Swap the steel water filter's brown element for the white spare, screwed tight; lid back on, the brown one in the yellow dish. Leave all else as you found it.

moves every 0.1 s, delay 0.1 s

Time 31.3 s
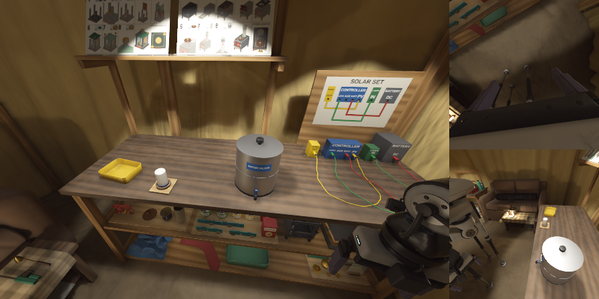C532 R569599284501600500595499468110e576561195

hold
R500498500
R500492500e500492500
R500484500e500483500
R500478500e500478500
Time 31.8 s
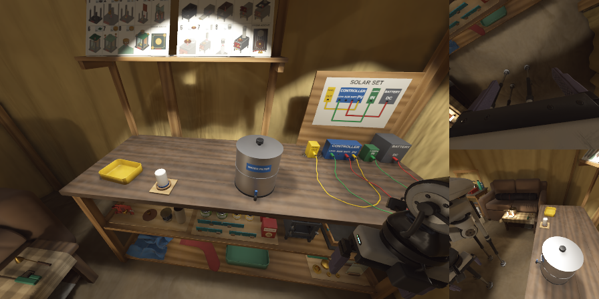C532 R569599284501600500595500468110e576562195

R500474500e500477501
R500476500e500478500
R500478500e500479500
R500480500e500480500
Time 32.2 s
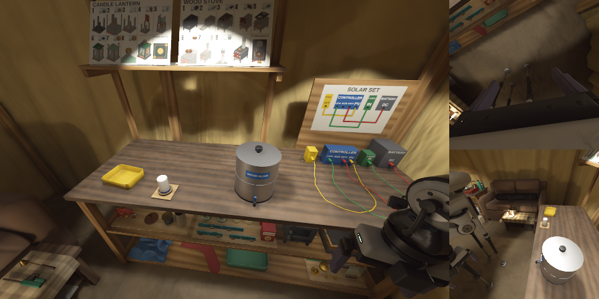C532 R569598284501600500595500468110e576561195

R500480500e500480500
R500480500e500480500
R500481500e500481500
R500483500e500482500
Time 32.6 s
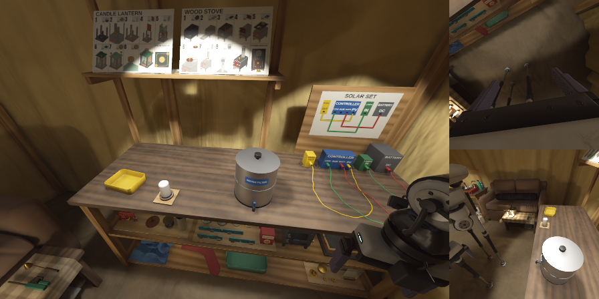C532 R569597284501600500595500468110e576561195

R500487500e500484499
Re500490499
hold
hold
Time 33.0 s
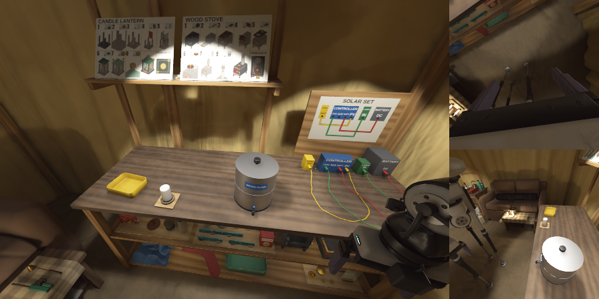C532 R569599284501600500595499468110e576561195

hold
hold
hold
B501503500
B504510500
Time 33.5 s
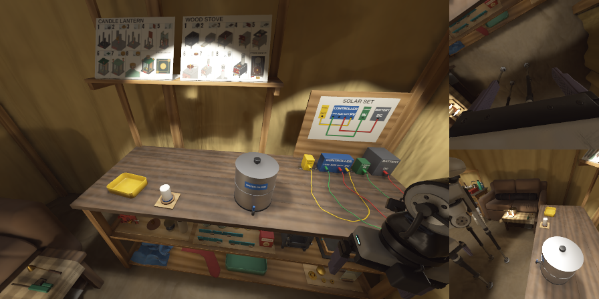C532 R569599284501600500595500468110e576560195

B506517500
B509523500
B511528500
B513533500
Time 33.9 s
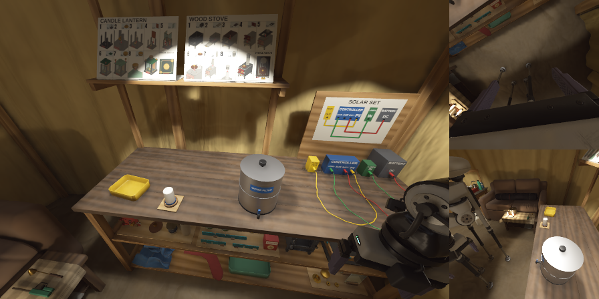C532 R569599284501600500595500468110e577560194

B514537500
B514539500
B515540500
B515540500
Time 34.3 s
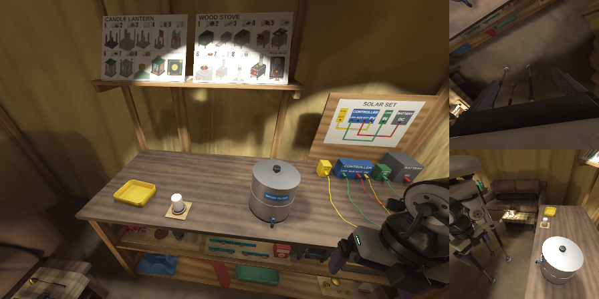C532 R569599284501600500595499468110e578560194

B514539500
B513536500
B512532500
B511527500
